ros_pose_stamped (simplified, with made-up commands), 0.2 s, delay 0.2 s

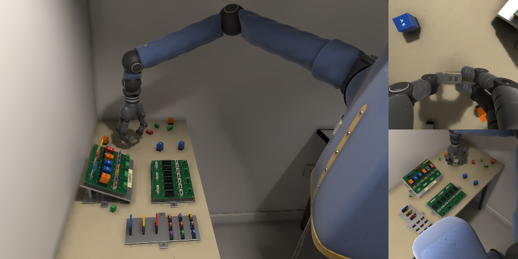R 912 -303 52, 1 0 -100, 48 88 0, 26, tips 0 -26 176, 15 24 178, -15 23 178. Base. Camera 312 745 748, 25 -84 -47, -94 -32 7
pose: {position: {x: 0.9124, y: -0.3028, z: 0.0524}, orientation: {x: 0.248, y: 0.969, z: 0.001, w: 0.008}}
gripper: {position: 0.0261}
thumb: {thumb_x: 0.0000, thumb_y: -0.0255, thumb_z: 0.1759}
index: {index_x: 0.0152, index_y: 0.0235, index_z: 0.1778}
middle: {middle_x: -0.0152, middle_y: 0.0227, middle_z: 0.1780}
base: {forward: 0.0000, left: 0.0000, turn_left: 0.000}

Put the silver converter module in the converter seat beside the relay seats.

pose: {position: {x: 0.8617, y: -0.2777, z: 0.0595}, orientation: {x: -0.054, y: 0.999, z: -0.001, w: 0.005}}
gripper: {position: 0.0116}
thumb: {thumb_x: 0.0000, thumb_y: -0.0188, thumb_z: 0.1734}
index: {index_x: 0.0152, index_y: 0.0185, index_z: 0.1766}
middle: {middle_x: -0.0152, middle_y: 0.0182, middle_z: 0.1765}
base: {forward: -0.0001, left: 0.0001, turn_left: 0.000}
